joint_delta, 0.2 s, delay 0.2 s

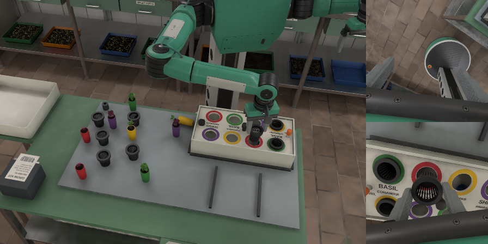R joints 95 28 -95 96 -86 87 67, 596 -91 158, -1 -1 -100, 0 -100 1, 52. L joints 109 71 -76 126 -66 111 -119, 398 332 338, 0 0 -100, 0 -100 0, 110. Torso joints 658. Base. Camera 1403 -512 1110, -68 12 -73, 17 99 1

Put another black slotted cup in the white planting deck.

R490499495497491491499497 B500500500
